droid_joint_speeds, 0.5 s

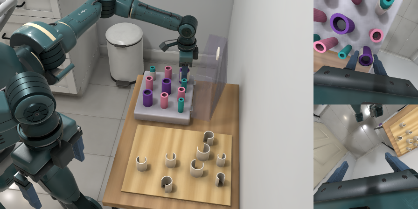R joints 141 26 -109 89 -45 97 -122, 404 -103 442, 0 0 -100, 0 100 0, 110. L joints 101 100 -114 81 90 -78 10, 286 648 87, -1 -1 -100, -47 88 0, 41. Torso joints 402. Base. Camera 765 -342 1040, -36 59 -72, 86 52 0

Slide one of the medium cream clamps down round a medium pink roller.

[0.00, 0.00, 0.00, 0.00, 0.00, 0.00, 0.00, 0.00, -0.04, -0.02, -0.06, -0.01, 0.03, 0.11, 0.00, 0.54, 0.000, 0.000, 0.000, 0.000]
